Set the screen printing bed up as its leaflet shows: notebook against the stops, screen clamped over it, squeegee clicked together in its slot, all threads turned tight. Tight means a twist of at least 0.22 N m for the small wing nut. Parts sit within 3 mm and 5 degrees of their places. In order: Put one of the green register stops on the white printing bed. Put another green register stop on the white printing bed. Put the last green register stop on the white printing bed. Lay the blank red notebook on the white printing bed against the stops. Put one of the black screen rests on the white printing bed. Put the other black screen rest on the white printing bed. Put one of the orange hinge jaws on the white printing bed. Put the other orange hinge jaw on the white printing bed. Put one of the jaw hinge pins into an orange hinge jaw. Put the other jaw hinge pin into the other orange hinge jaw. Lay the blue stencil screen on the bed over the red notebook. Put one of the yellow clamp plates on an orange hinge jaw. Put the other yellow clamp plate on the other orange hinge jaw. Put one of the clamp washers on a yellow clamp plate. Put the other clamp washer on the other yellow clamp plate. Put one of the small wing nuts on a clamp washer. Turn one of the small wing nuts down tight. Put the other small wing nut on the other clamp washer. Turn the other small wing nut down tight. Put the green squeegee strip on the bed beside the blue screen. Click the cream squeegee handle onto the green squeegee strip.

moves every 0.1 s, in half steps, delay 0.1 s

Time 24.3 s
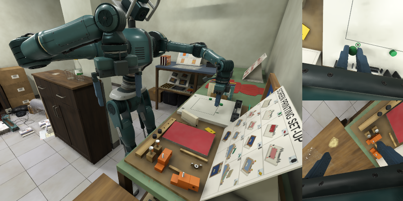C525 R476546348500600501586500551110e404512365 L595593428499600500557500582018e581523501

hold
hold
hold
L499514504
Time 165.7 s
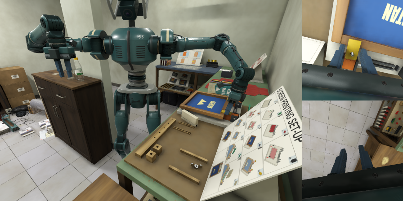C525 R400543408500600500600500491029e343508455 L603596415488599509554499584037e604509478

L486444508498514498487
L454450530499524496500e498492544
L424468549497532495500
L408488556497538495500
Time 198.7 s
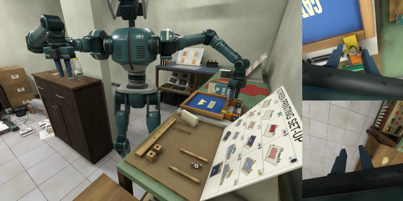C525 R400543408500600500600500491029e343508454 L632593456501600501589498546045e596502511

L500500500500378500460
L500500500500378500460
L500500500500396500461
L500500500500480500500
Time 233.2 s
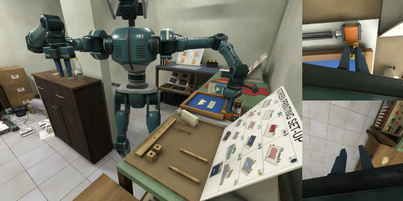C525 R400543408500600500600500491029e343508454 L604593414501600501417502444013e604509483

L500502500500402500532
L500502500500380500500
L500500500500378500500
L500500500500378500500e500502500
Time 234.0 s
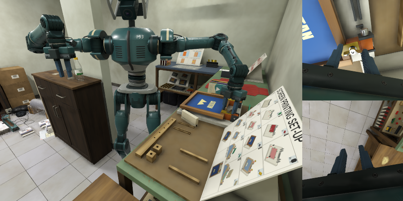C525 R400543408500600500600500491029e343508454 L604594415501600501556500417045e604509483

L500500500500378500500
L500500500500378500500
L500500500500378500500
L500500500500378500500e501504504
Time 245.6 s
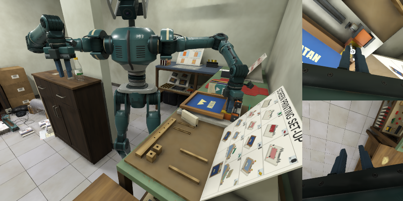C525 R400543408500600500600500491029e343508454 L604594415501600501477501403012e604509483

L500500500500622500500
L500500500500604500500
L500500500500520500500
L500500500500432500533e501506504
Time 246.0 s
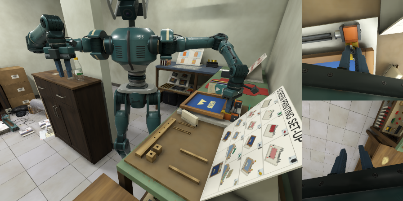C525 R400543408500600500600500491029e343508454 L604594415502600501416502446012e604509483

L500500500500388500500
L500500500500378500500
L500500500500378500500
L500500500500380500500
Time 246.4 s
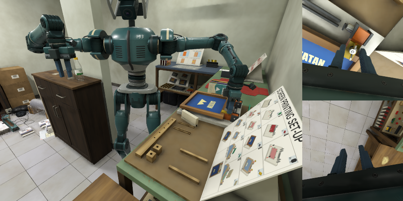C525 R400543408500600500600500491029e343508454 L604594415501600501470501405033e604509483

L500500500500378500500
L500500500500378500500e501506504
L498500500500378500500
L500500500500380500500
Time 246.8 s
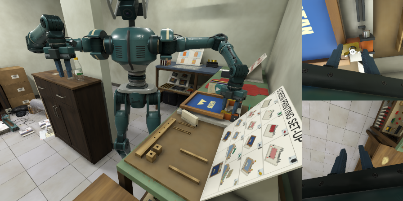C525 R400543408500600500600500491029e343508454 L604594415501600501565500424045e604509483

L500500500500380500500
L500500498500378500500
L500500500500380500500
L500500500500380500460e501506504
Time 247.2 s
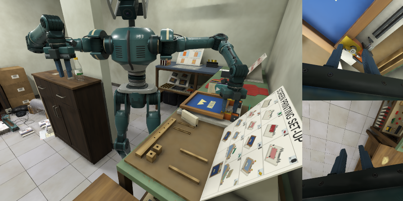C525 R400543408500600500600500491029e343508454 L604594415502600501600498503045e604509483

L500500500500380502460
L500500500500396502460
L500500502500478500465
L500500500500568500500
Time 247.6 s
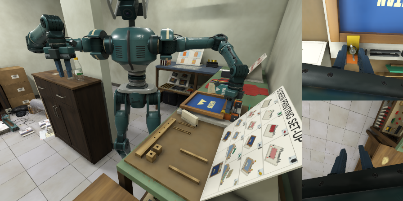C525 R400543408500600500600500491029e343508454 L604594415501600501570499571022e604510483

L500500500500612500500
L500500498500620500500
L500500500500620500500e501504504
L500500500498622500500
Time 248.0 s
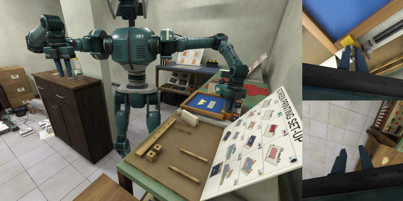C525 R400543408500600500600500491029e343508454 L604594415501600501600499499012e604509483

L500500500500622500500
L498500500500622500500
L498500500500620500500
L498500500500622500500e500502500
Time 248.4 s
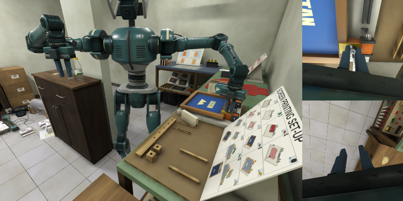C525 R400543408500600500600500491029e343508454 L604594415501600501562500421012e604509483

L498500500498620500500
L498500500500622500500
L498500500500620500500
L500500500500614502500e501504504
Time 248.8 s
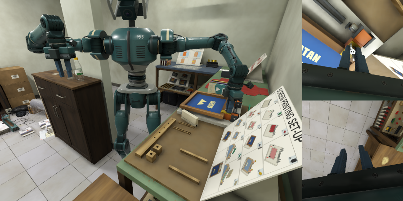C525 R400543408500600500600500491029e343508454 L604594415502600501477502403012e604509483

L500500500500572502500
hold
L500500500500504500500
hold
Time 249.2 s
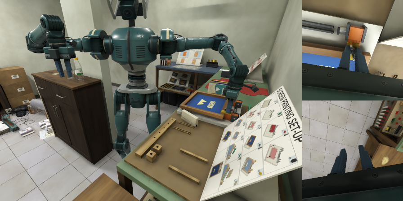C525 R400543408500600500600500491029e343508454 L604594415501600501439502421012e604509483

L500500500500492500533
L500500500500450500500
L500500500500406500500
L500500500500384500500
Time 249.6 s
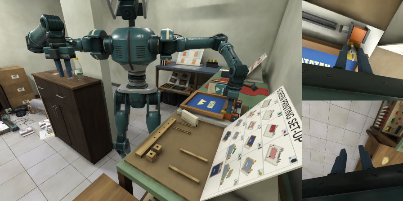C525 R400543408500600500600500491029e343508454 L604594415502600501460502409027e604509483

L500500500500378500500
L500500500500380500500e500502500
L500500498500378500500
L500500500500378500500
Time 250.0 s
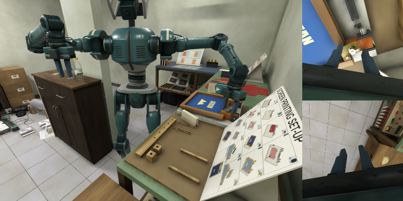C525 R400543408500600500600500491029e343508454 L604594415501600501546500411045e604509483

L500498500500380500500e501504504
L500500500500380500500
L500500500500378500500
L500500502500378500500
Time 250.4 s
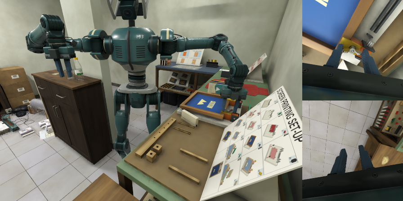C525 R400543408500600500600500491029e343508454 L604594415501600501598499480045e604510483

L500500500500380500460
L500500500500380500460e501504504
L500500500500396500460
L500500500500480500500
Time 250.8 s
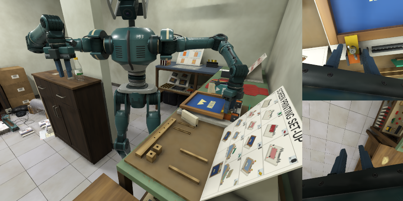C525 R400543408500600500600500491029e343508454 L604594415501600501577498564045e604509483

L500500500500568500500
L500500500500612500500
L500500500500620500460
L500500500500622500465e500502500
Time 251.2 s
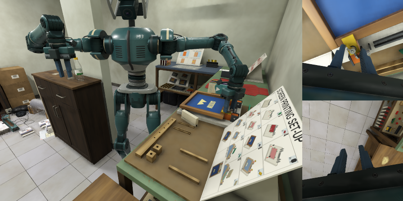C525 R400543408500600500600500491029e343508454 L604594414502600501598498522031e604509483

L498500500500622500500
L500500500500620500500
L500500500500620500500
L500500500500622500500e501504504
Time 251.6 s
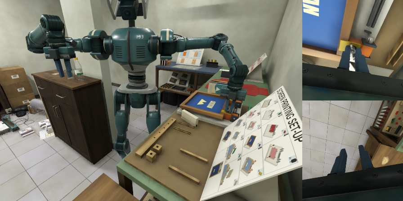C525 R400543408500600500600500491029e343509454 L604594415501600501578500437012e604509483

L500500500500622500500
L502500498500620500500
L502500498500620500500
L500500498498622500500
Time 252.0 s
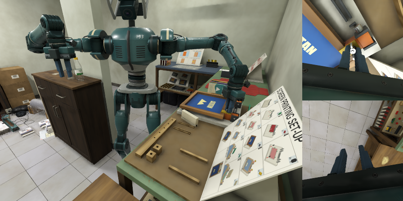C525 R400543408500600500600500491029e343508454 L604594415501600501511501401012e604509483

L498500500498622500500
L498500498500620500500e501504504
L498500498500606500500
L498500498500522502500
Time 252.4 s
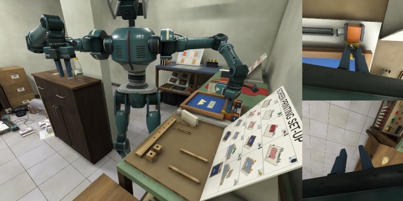C525 R400543408500600500600500491029e343508454 L604594415502600501423502437012e604509483

L500500500500434502533
L500500500500388500500
L500500502500378500500
L500500500500378500500e500502500
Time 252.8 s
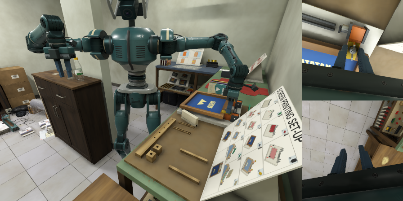C525 R400543408500600500600500491029e343508454 L604594415501600501459501409030e604509483

L500500500500378500500
L500500500500378500500
L500500500500378500500e501504504
L500500500502380500500
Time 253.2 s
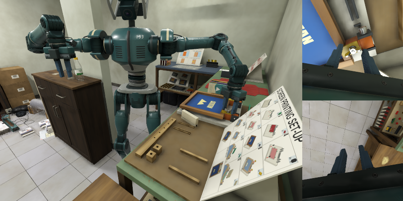C525 R400543408500600500600500491029e343508454 L604594415501600500546500411045e604509483

L500500500500380500500
L500500500500380500500
L500498500500378500500
L500500500500378502500e500502500
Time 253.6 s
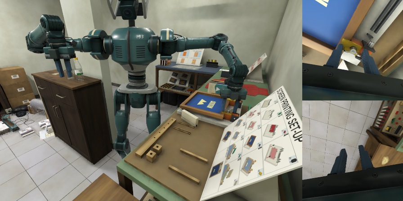C525 R400543408500600500600500491029e343508454 L604594414502600501598499480045e604509483

L500500500500378502460
L502500500500380500460
L500500500500396500460
L500500500500480500466e502508502
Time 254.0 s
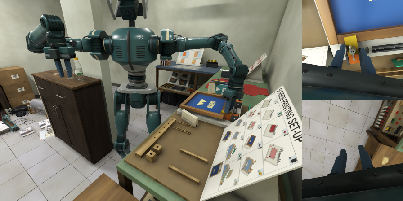C525 R400543408500600500600500491029e343509454 L604594415501600501583499556033e604509483

L500500500500570500500
L500500500500612500500
L500500500500620500500
L500500500500622500500
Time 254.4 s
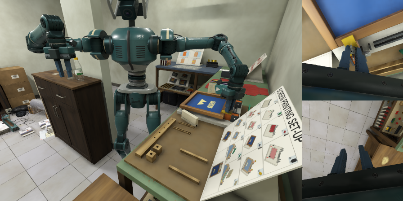C525 R400543408500600500600500491029e343508454 L604594415501600501598499522012e604510483

L500500500500622500500
L498500500500622500500
L498500500500622500500e501504504
L498500500500622500500
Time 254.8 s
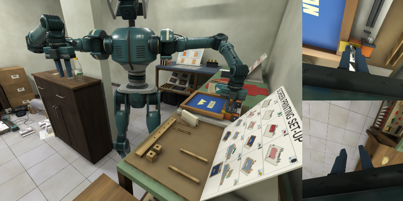C525 R400543408500600500600500491029e343508454 L604594415501600501578500437012e604509483

L498500500500622500500
L498500500500620500500
L498500500498620500500
L498500500498622500500e500502500
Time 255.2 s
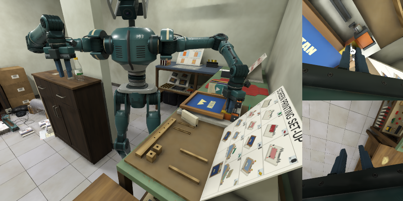C525 R400543408500600500600500491029e343508454 L604594414501600501500501400012e604509483

L498500500500616500500
L498500500500574500500
hold
L496500497500508500500
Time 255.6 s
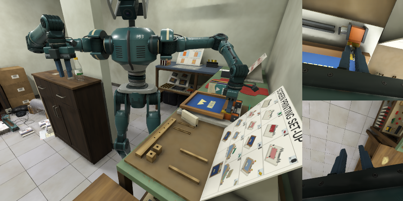C525 R400543408500600500600500491029e343508454 L604594415501600501440502420012e604509483

hold
L496500497500502500518
hold
hold
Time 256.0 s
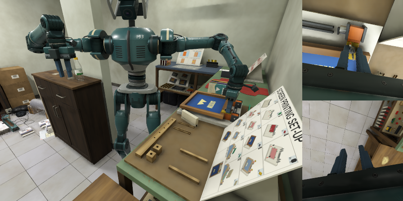C525 R400543408500600500600500491029e343508454 L604594414501600501439502421022e604509483

hold
L502496500
L502476500500498500500
L508456503500490500490
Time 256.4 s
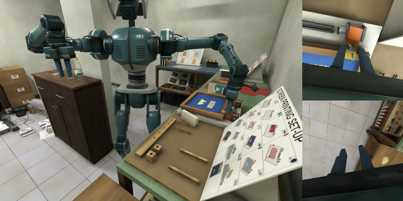C525 R400543408500600500600500491029e343508454 L604594414502600501439502421030e604509483

L539458519500464500500
L571470535500438500500e495496538
L584486542500424502500e495502540
L582496539500422500500
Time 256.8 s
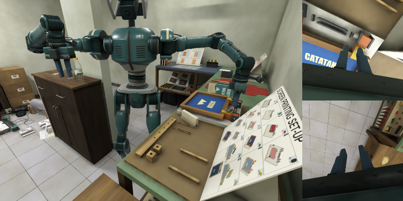C525 R400543408500600500600500491029e343508454 L614585420501600501467501405020e603508489

L576500538500424500500
L576500538500424500500
L577500536500424500500
L577502536500424498500
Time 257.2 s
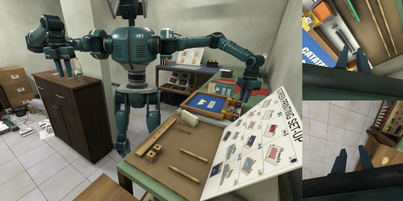C525 R400543408500600500600500491029e342508455 L631585428501600501524500403020e602507494

L579508537500424498500
L578516539500426500500
L564532530500438500500
L545542520500454500500e504518480
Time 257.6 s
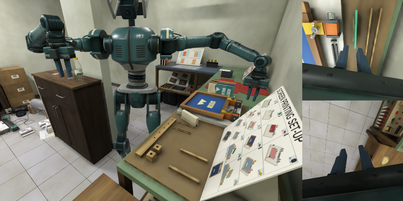C525 R400543408500600500600500491029e342508455 L647587437501600501572500431020e603507492

L523530510500476498500e502514488
hold
hold
hold
